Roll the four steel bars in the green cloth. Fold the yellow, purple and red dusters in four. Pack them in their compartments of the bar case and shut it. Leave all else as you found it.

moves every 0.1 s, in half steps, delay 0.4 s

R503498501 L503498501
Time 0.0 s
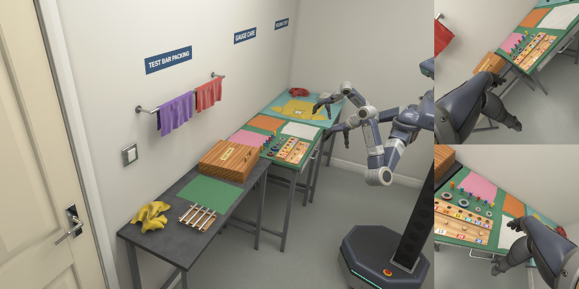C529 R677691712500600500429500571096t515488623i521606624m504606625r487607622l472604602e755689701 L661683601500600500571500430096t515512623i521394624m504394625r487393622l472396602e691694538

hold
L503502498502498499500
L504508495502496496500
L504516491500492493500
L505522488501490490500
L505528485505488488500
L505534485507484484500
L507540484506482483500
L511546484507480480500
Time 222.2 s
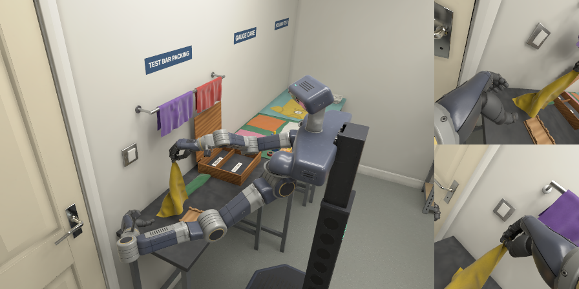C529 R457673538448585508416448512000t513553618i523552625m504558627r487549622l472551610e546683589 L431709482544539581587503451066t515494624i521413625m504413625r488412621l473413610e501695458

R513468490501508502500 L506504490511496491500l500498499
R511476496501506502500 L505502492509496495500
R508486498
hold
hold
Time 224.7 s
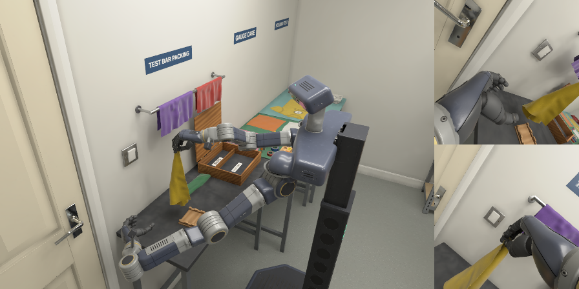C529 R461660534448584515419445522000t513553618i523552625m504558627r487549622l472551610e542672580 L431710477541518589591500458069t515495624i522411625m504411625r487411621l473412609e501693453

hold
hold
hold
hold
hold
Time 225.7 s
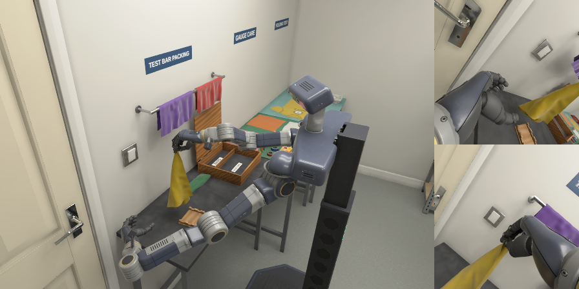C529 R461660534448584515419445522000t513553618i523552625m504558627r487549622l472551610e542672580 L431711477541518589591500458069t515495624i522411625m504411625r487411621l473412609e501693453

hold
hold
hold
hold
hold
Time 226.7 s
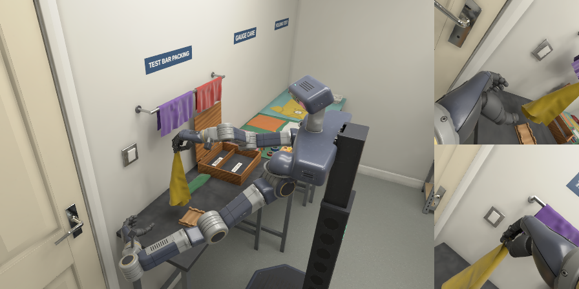C529 R461660534448584515419445522000t513553618i523552625m504558627r487549622l472551610e542672580 L431711477541518589591500458069t515495624i522411625m504411625r487411621l473412609e501693453

hold
hold
hold
hold
hold
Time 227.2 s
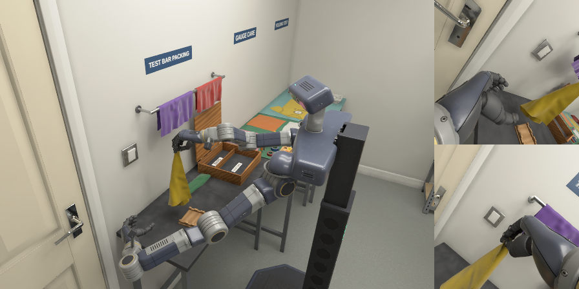C529 R461660534448584515419445522000t513553618i523552625m504558627r487549622l472551610e542672580 L431711477541518589591500458069t515495624i522411625m504411625r487411621l473412609e501693453

hold
hold
hold
hold
hold
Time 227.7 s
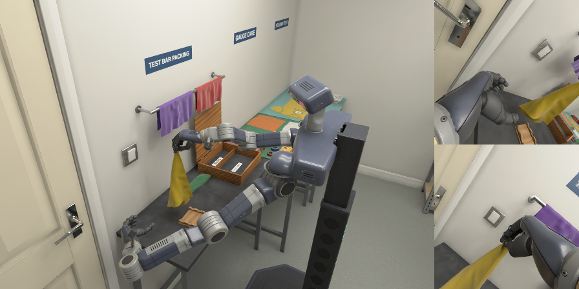C529 R461660534448584515419445522000t513553618i523552625m504558627r487549622l472551610e542672580 L431711477541518589591500458069t515495624i522411625m504411625r487411621l473412609e501693453

hold
hold
hold
hold
hold
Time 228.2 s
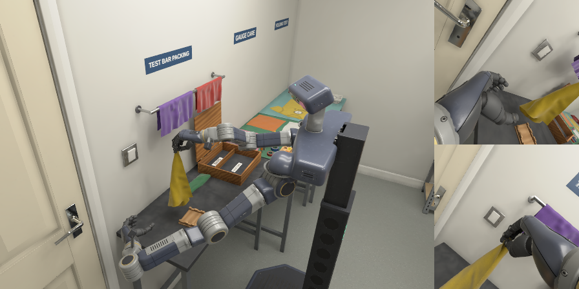C529 R461660534448584515419445522000t513553618i523552625m504558627r487549622l472551610e542672580 L431711477541518589591500458069t515495624i522411625m504411625r487411621l473412609e501693453

hold
hold
hold
hold
R502498499498502501500 L509498504500496500500i499500500l499497499
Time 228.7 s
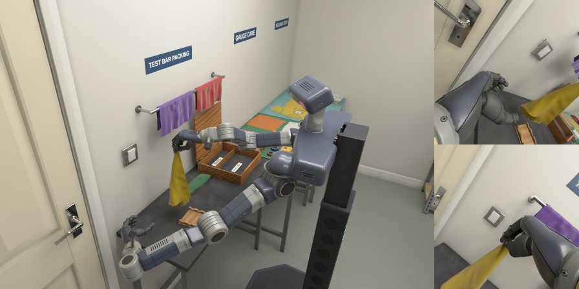C529 R461660534448584515419445522000t513553618i523552625m504558627r487549622l472551610e542672580 L431711477541518589591500458069t515495624i522411625m504411625r487411621l473412609e501693453

R501498497498506501500 L518498508500490500500t500499500i499501500r500501500l499498500
R501496497501508502500 L530498512502484499500t500494500i500503500m500502500
R498494497501508502500 L535496512502478499500t500497500m500503500r500503500l499500500
R498494497501510502500 L539496514501474502500t500491500i500505500m500503500l500501500e561580541
R497496495501512502500 L541496518501474502500t500499500i500502500m500503500r500503500l500502500
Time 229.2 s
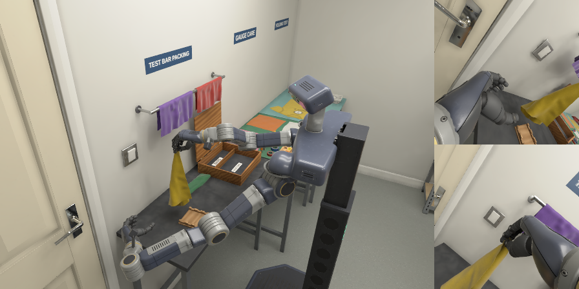C529 R461660534447584515419445523000t513553618i523552625m504558627r487549622l472551610e542672580 L431711478539518590592500460069t515495624i521411625m504411625r487411621l473412609e502695454

R497496495501512502500 L541498518503474501500t500495500i500503500
R497494495501512502500 L541498518503472501500t500501500i500501500m500503500r500503500l500502500
R497494495501512502500 L542498520502472499500t500496500i500502500m500501500
R497496495499512503500 L542496520502474499500t500501500i500502500m500503500r500503500l500503500
R497496495499512503500 L542496520501474502500t500496500i500503500m500501500
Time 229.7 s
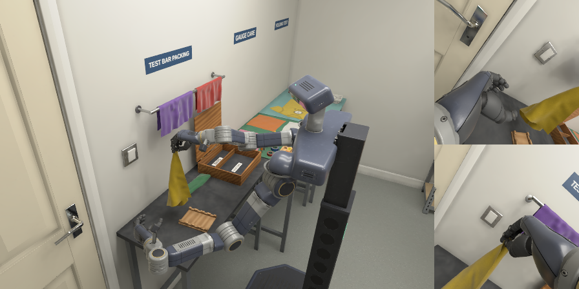C529 R459659533448583521422444530000t513553618i523552625m504558627r487549622l472551610e541669575 L440710482518517597598500481058t515489624i521416625m504415625r487414621l473412609e518718467

R497494495501512502500 L541498522501474502500t500501500m500503500r500502500l500502500
R495494496501512502500 L541500522503472501500t500495500i500502500m500501500
R497496495501512502500 L541500522503472501500t500500499m500503500r500502500l500502500
R497494495501512502500 L540500525501474502500t500495500i500503500m500501500
R497494495501512502500 L539500526500474500500t500501500i500502500m500503500r500503500l500502500
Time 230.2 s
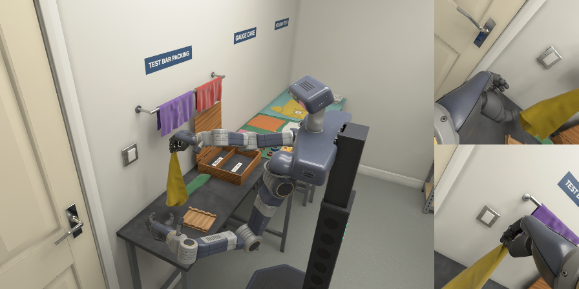C529 R457658531450582526427443538000t513553618i523552625m504558627r487549622l472551610e541666568 L449710487492517598600500508053t515486625i521419625m504418625r487418621l473416609e538731477

R497496495499512503500 L540500525502472499500t500496500i500502500m500501500r500502500
R497496495499512503500 L540500525503472501500t500501500m500503500r500502500l500502500
R497494495501512502500 L540502528501472502500t500496500i500502500m500501500
R498496497501510502500 L540502528500472500500t500500501m500503500r500502500l500503500
R499496498501508502500 L540502528502472499500t500496500i500503500m500501500r500502500
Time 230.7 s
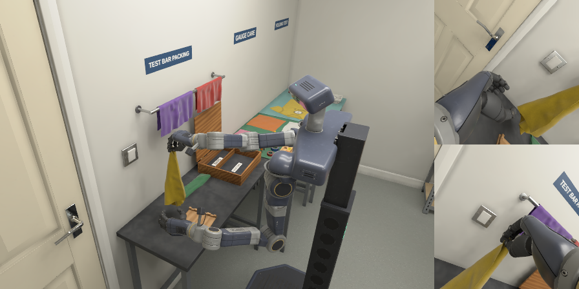C529 R456657530452582533432442546000t513553618i523552625m504558627r487549622l472551610e541662560 L458711493467516593594500534047t515483624i521422625m504421625r488421621l473418609e563735482

R500496500501506502500 L536500525503476501500t500501500i500501500m500501500
L524498516501486502500e541482490
L509498507e512494481
Le500500477
L501500502500500500500e497500476
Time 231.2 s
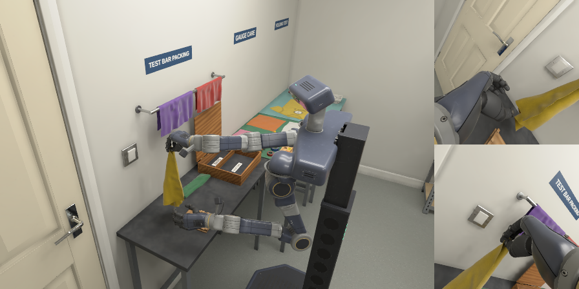C529 R454656529455581538438441552000t513553618i523552625m504558627r487549622l472551610e543658551 L468712501442515580581499559041t515480625i521425625m504424625r488423621l473422609e594729480

L504500502500498500500r500501500l500501500e500498477
L515500510500490500500t500499500i500501500m500501500e519492496
L525500515500484500500e535484524
L520498514501488502500m500501500e525488518
L510498508e506496490
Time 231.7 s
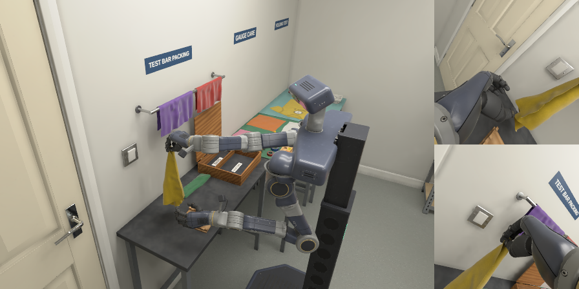C529 R454656529455581538438441552000t513553618i523552625m504558627r487549622l472551610e543658551 L469712501440515579580500561043t515482625i521425625m504424625r488423621l473422609e596728475

Le495500473
Le493500472
Lr500501500e496500477
L510502506500494500500m500501500e508496505
L516500511500490500500e520492537
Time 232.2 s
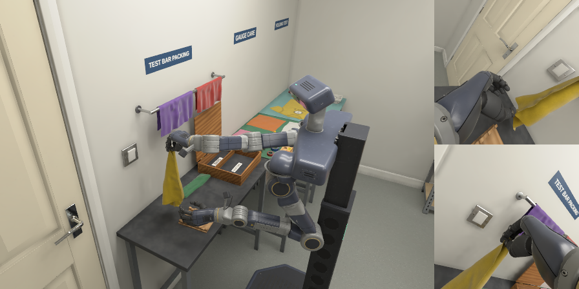C529 R454656529455581538438441552000t513553618i523552625m504558627r487549622l472551610e543658551 L472712504434514574574500567041t515481625i521426625m504425625r488424621l473423609e601725475

L512496509500492500500
hold
hold
hold
hold
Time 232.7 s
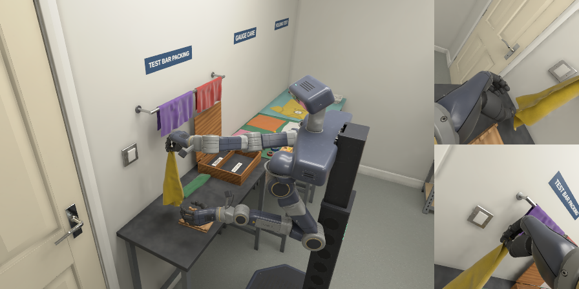C529 R454656529455581538438441552000t513553618i523552625m504558627r487549622l472551610e543658551 L474712505431514571571499570040t515481625i521426625m504426625r488425621l473423609e603724475

L504498502
hold
R504498502
hold
hold
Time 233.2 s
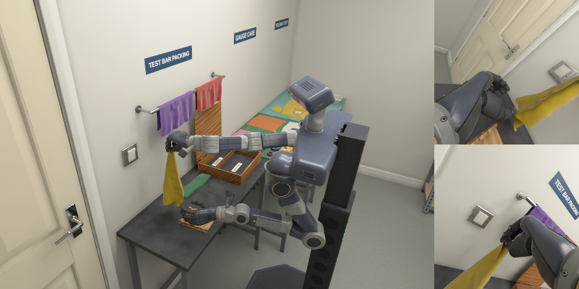C529 R454656529455581538438441552000t513553618i523552625m504558627r487549622l472551610e543658551 L474712505430514570571499571040t515481625i521426625m504426625r488425621l473423609e603724477

hold
R505498501
Le497502490
hold
R503498501 L502500503e496502493
L501500509498498501500e497502506
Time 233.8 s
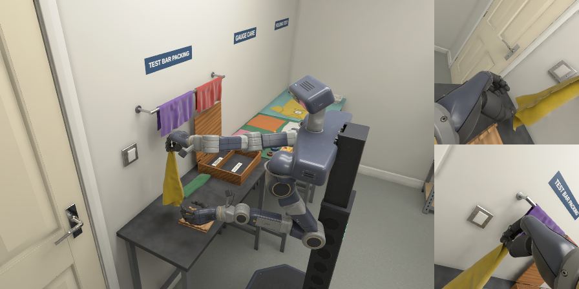C529 R454656529455581538438441552000t513553618i523552625m504558627r487549622l472551610e543658551 L474712505430514570571499571040t515481625i521426625m504426625r488425621l473423609e603724477

L500500512500496500500e497502511
Le495502499
Le494504482
Le493504476
L502498503t500499500i500501500m500501500r500501500l500501500
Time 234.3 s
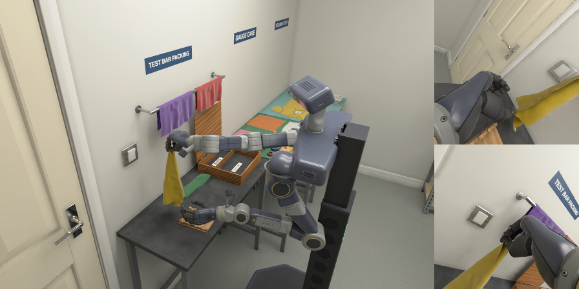C529 R454656529455581538438441552000t513553618i523552625m504558627r487549622l472551610e543658552 L474712506430514570571500571040t515481625i521426625m504426625r488425621l473423609e603724476

L499500514500496500500e495504512
L499500519498494501500e494504522
L500498512e495504508
Le494504490
L502498503t500498500i500501500l500501500e492504486
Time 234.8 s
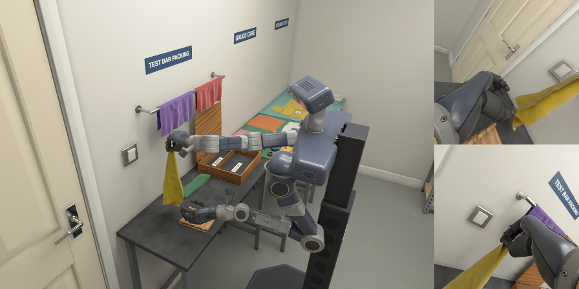C529 R454656529455581538438441552000t513553618i523552625m504558627r487549622l472551610e543658551 L473712507429514569570499572040t515481625i521426625m504426625r488425621l473423609e602724473

L497500511501496502500t500499500e490506503
L494502522500492500500r500501500e487508521
L490502527500490500500m500501500
L489502525500492500500t500499500m500499500r500501500l499501500
L486500520501494502500t500495499i500502500m500501500r500501500
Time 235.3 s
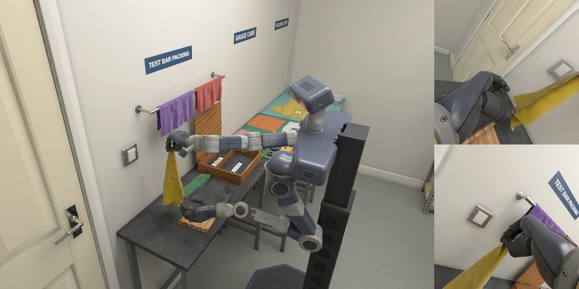C529 R454656529455581538438441552000t513553618i523552625m504558627r487549622l472551610e543658551 L472712509427514567568500574038t515480625i521427625m504427625r488426621l473424609e600725474

L484500516t500498500m500502500r500501500l500502500
L482500517t500495499i500503500m500502500r500501500
L481502518t500501500i500501500m500502500r500501500
L481502516l500501500
L485500514t500501500m500499500r500501500
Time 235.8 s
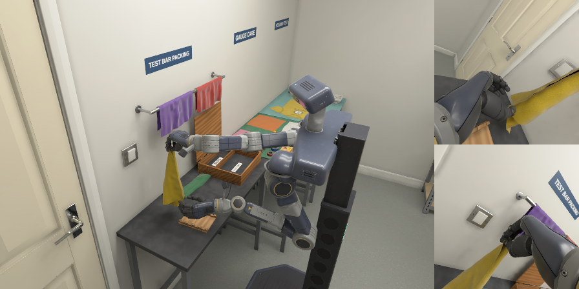C529 R454656529455581538438441552000t513553618i523552625m504558627r487549622l472551610e543658552 L469713515422514562562500578036t515478624i521428625m504427625r488427621l472425609e596728479

L487500510m500501500
L491500508t500497500i500502500m500503500r500503500l500503500
L497500506t500493499i500505499m500502500
Lt500499500i500503500m500502500l500503500
L504498502t500500501i500501500r500504500l500504500
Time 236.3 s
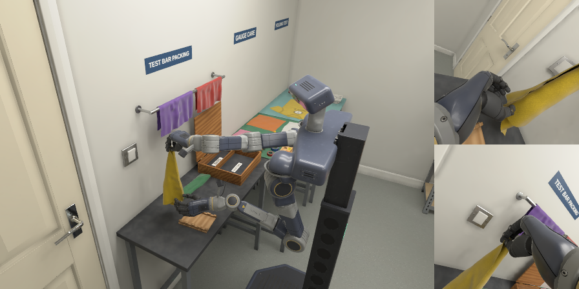C529 R454656529455581538438441552000t513553618i523552625m504558627r487549622l472551610e543658551 L463714519422513561562500579032t515477624i521430625m504429625r488429621l473427609e587731479

L505498504t501493498i500504499m500503499r500505500l500505500
Lt500499500i500502500m500503500r500502500l500503500
L504498502t500497500i500503500m500504500r500505500l500505500
L504498502i500502501m500503501
Lt499495501i500503501m500504501r500505500l500505500
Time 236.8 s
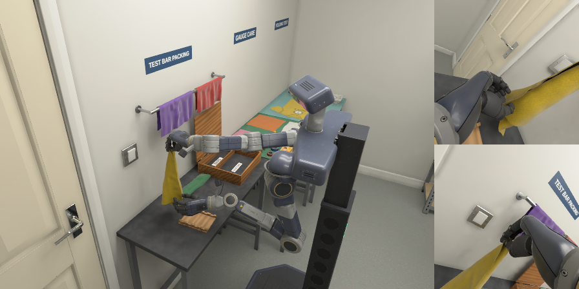C529 R454656529455581538438441552000t513553618i523552625m504558627r487549622l472551610e543658552 L462714520422513561562500579026t515473624i521433625m504432625r488432621l473431609e585732479

L505498501t500497500i500504500m500505500r500504500l500504500
L506498503t500496500i500506500m500506500r500505500l500505500
Lt500496500i500506500m500506500r500505500l500505500
Li500505500m500505500r500505500l500505500
L504500502t500496500i500506500m500506500r500505500l500505500
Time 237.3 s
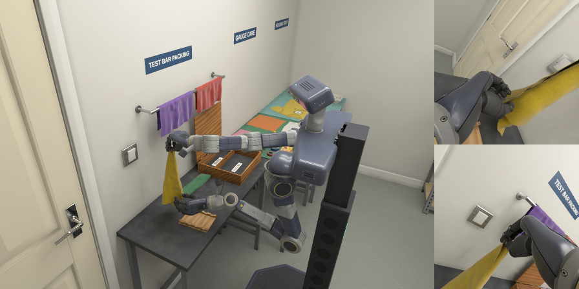C529 R454656529455581538438441552000t513553618i523552625m504558627r487549622l472551610e543658551 L462714521422513561562500579016t515469624i521437626m504437626r488439621l473438609e585732479

Lt500496500i500506500m500506500r500505500l500505500
Lt500496500i500506499m500506500r500505500l500505500
Lt500495500i500506498m500506499r500505500l500504500
Lt500493500
Lt501485495i499509497m500506497
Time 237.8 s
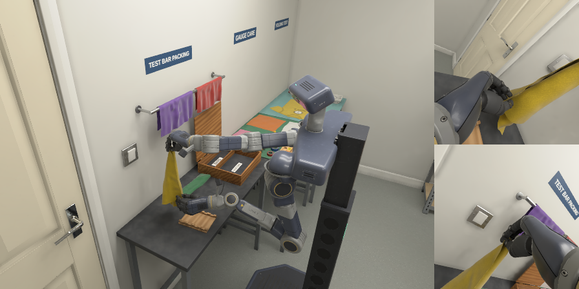C529 R454656529455581538438441552000t513553618i523552625m504558627r487549622l472551610e543658551 L462714521422513561562500579002t515463624i521445626m504446626r488447622l473445609e585732478

Lt503470486i498516493m501510494
Lt505458476i497524488m501514492
hold
hold
L500498500
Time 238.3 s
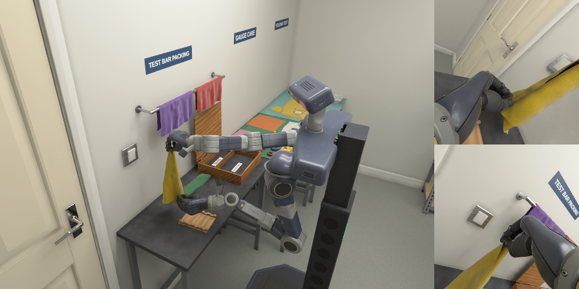C529 R454656529455581538438441552000t513553618i523552625m504558627r487549622l472551610e543658551 L462714521422513561562500578000t515462626i521449626m504449627r488453622l473451609e585732478

hold
hold
hold
hold
hold
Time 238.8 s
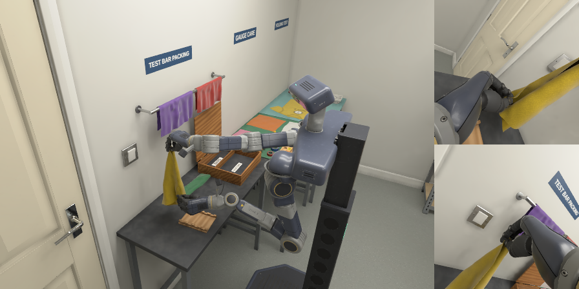C529 R454656529455581538438441552000t513553618i523552625m504558627r487549622l472551610e543658551 L462714521422513561562500578000t516458624i522449626m506453625r488453622l473451609e585732478

hold
hold
hold
hold
hold
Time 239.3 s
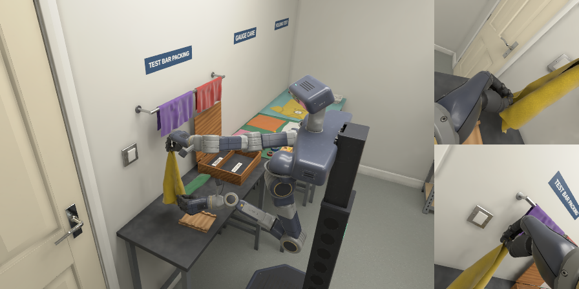C529 R454656529455581538438441552000t513553618i523552625m504558627r487549622l472551610e543658551 L462714521422513561562500579000t516458624i522449626m506453625r488453622l473451609e585732479

hold
hold
hold
hold
B500499502
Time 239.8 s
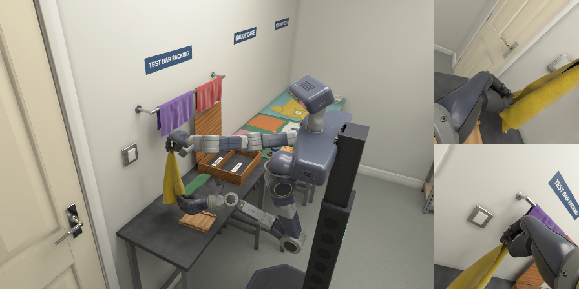C529 R454656529455581538438441552000t513553618i523552625m504558627r487549622l472551610e543658551 L462714521422513561562500579000t516458624i522449626m506453625r488453622l473451609e585732478

B500497509
B500494519
L503498501 B500491529
B500487539
B500484548
Rr500499500 B500482555
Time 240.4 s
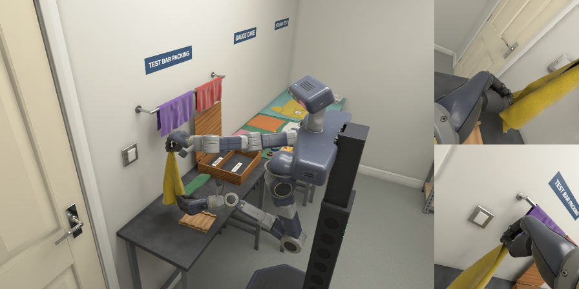C529 R454656528454581537438441551000t513553618i523552625m504558627r487549622l472551610e543658551 L462714520422513561561500579000t516458624i522449626m506453625r488453622l473451609e585732479

B500480562
B500478568
B500477573
B501476577
B501474579
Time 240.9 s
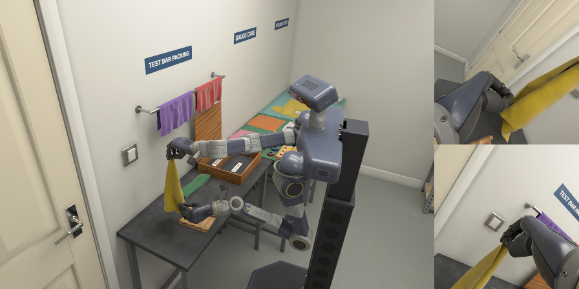C529 R458656510449581530431441541000t513553618i523552625m504558627r487549622l472551610e542658547 L467714504413513548548500588000t516458624i522449626m506453625r488453622l473451609e595732482

B501474580
Lm499511494 B500474580
B500475578
B501476575
R504498502499500498500 Lt505464479 B501478571
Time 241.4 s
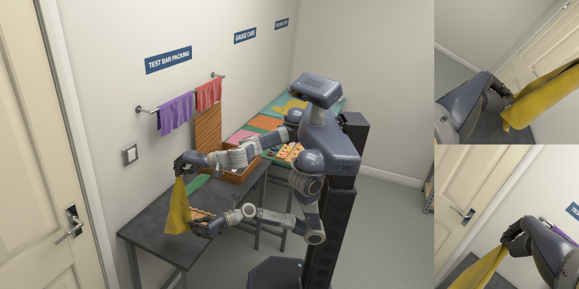C529 R470656481443581515422441520000t513553618i523551624m504558627r487548622l472551610e541658540 L481714477403513522522500598000t516458624i522448626m506452625r488453622l473451609e610732492

B500479566
B500481559
B500483551
B500486543
B500489534
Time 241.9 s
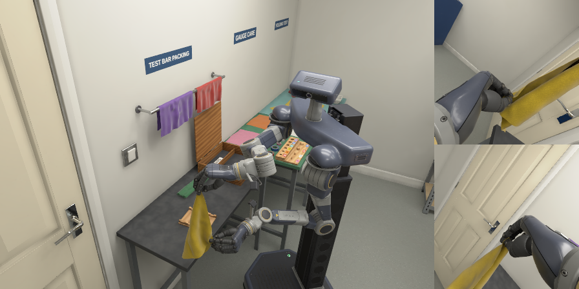C529 R492656455441581497419441497000t513553618i523551624m504558627r487548622l472551610e543657532 L503714455401513493493500600000t515457624i522448626m504454624r488453622l473451609e622732506

B500492525
B500496514
R501498502
hold
hold
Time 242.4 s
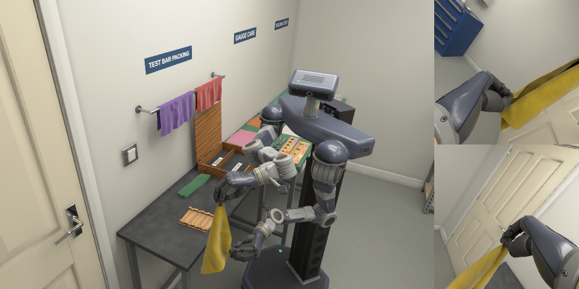C529 R509656443443581487421442482000t512553618i523551624m504558627r487548622l472551610e545657527 L520714445404513475475500597000t515456624i522448626m504454624r488453622l473451609e628732517

hold
L500498504
hold
hold
hold
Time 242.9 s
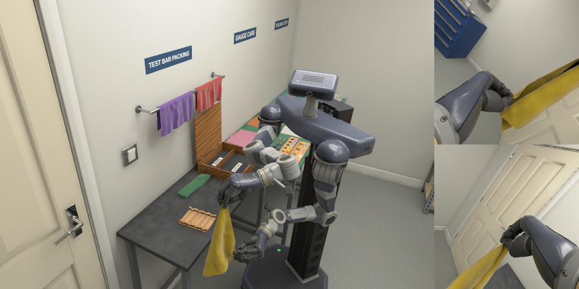C529 R511656441443581485421442480000t512553618i523551624m504558627r487548622l472551610e545657527 L522714443405513473472500596000t515456624i522448626m504454624r488453622l473451609e628732518

hold
hold
hold
hold
hold
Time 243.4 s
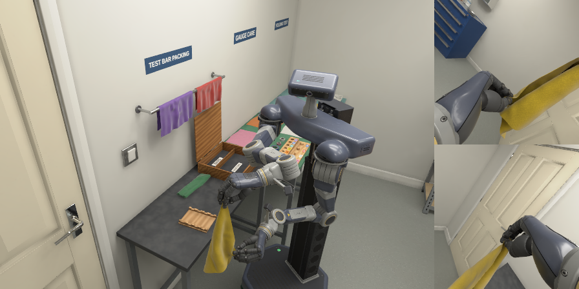C529 R511656441443581485421442480000t512553618i523551624m504558627r487548622l472551610e545657527 L522714443405513473472500596000t515456624i522448626m504454624r488453622l473451609e628732518

hold
hold
hold
R496500509500498500500 L500496507498502497500
R490500518500496500500 L497492511495502496500
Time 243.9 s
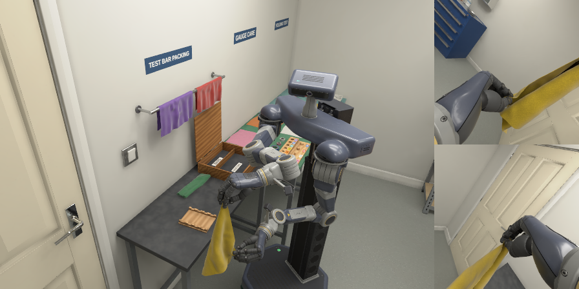C529 R511656441443581485421442480000t512553618i523551624m504558627r487548622l472551610e545657527 L522714443405513473472500596000t515456624i522448626m504454624r488453622l473451609e628732518

R483500526500494500500 L495490515493504492500
R478500529500494500500 L492488518491506489500
R474500534500492500500 L492488521490506487500
R469502539500490500500 L493486523487508487500
R465500544500490500500 L491484524486508485500
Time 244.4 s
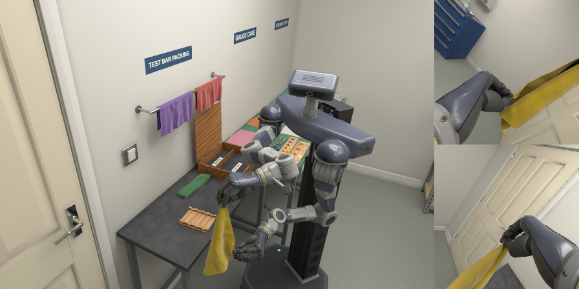C529 R510656443444581485422442479000t512553618i523551624m504558627r487548622l472551610e542659528 L522714444405515473473502596000t515456624i522448626m504454624r488453622l473451609e628732518

R465500546499490498500 L491484524485508483500
R463502547502488499500 L492484526485508483500
R462502546502488499500 L492484526485508483500
R462504546500488500500e452518549 L492484526485510483500
R463504547500490500500 L491482524485510483500
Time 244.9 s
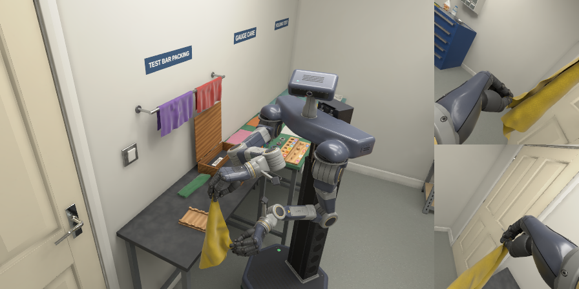C529 R502657451445581480424441473000t512553618i522551624m504558627r487548622l472551610e528666536 L519711449406524477480515597000t515456624i522448626m504454624r488453622l473451609e629733516

R463506547500490500500 L491482524485508483500
R462506546500488500500 L491480524485508483500
R462508546500488500500 L492480526487510482500
R463510547501488497500 L492480526487510482500
R463510547501490497500 L491480524486508485500
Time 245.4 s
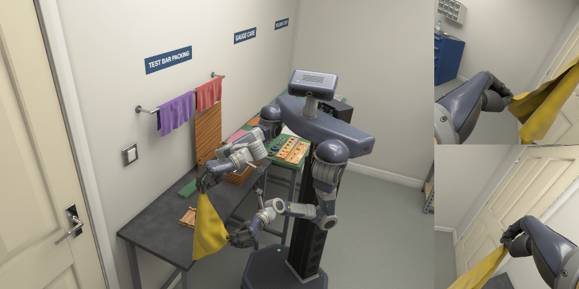C529 R492658463448581475427442465000t512553618i522550624m504558627r487548622l472551610e515672549 L517707456409537481492530595000t515456624i522448626m504454624r488453622l473451609e627733513

R463510547500490500500 L491478524486508485500
R464514545500488500500e481528562 L491478524485508483500
R464514545500488500500e483522561 L489478525485510483500
R465516546500488500500 L489478525485510483500
R466516545500488500500 L489476525485508483500
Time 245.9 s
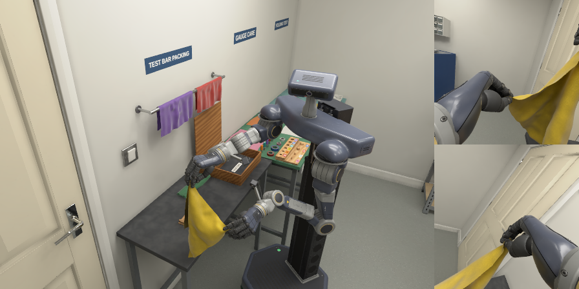C529 R481661475452582470430443457000t512553618i522550624m504558627r487548622l472551610e507680563 L514703462414549483506542591000t515456624i522448626m504454624r488453622l473451609e623735506

R468516544500490500500 L487476526485508483500
R470518543500490500500 L487478526485508483500
R469520542500488500500 L486478527487510482500
R469518542500488500500 L484478528487510482500
R470520543499488498500 L483478526485508483500
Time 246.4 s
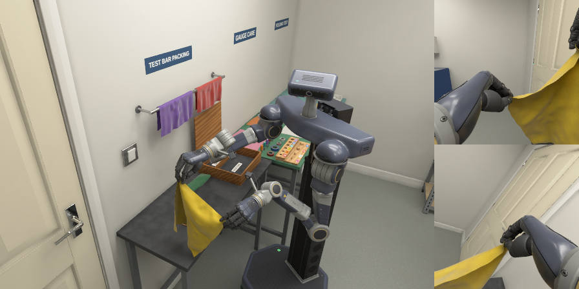C529 R471665487455582465436443449000t512553618i522550624m504558627r487548622l472551610e503688579 L511697468422560482520551583000t515456624i522448626m504454624r488453622l473451609e614735497

R471520542500488500500e506516550 L484478528486508485500
R470518541500488500500 L482478529486508485500
R472520540500490500500 L482480529485510483500
R474520539500490500500 L481482530487510482500
R474518539500488500500 L481480530487508482500
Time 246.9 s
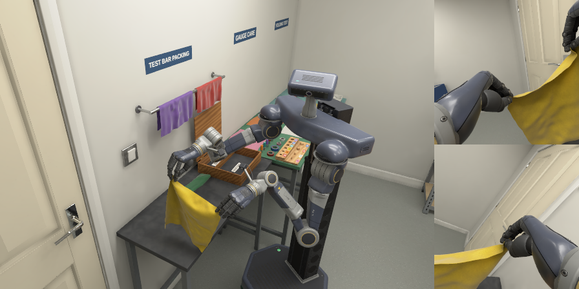C529 R461671499460582460442443442000t512553618i522550624m504558627r487548622l472551610e505696596 L506691476432570479537558573000t515455623i522448626m504454624r488453622l473451609e596731485

R474518539500488500500 L480482528485508483500e440464482
R474518539502488499500 L481484530485510483500
R477518536502490499500 L482484529488508484500
R480514533500490500500 L481484527489508485500
R482512529500490500500 L484488524488508488500
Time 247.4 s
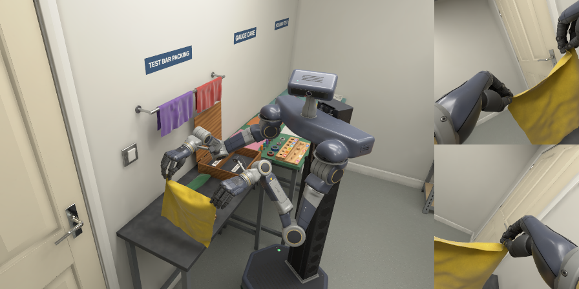C529 R454676508464582456448443437000t512553618i522550624m504559627r487548622l472551610e507699604 L501687483441577475551559563000t515455623i522448626m504454624r488453622l473451609e583725481

R483510526500492500500 L487490521489506490500
R487508521500494500500 L493492516492504491500
R490506515500496500500 L496494509496504493500
Re498494508
L503498501
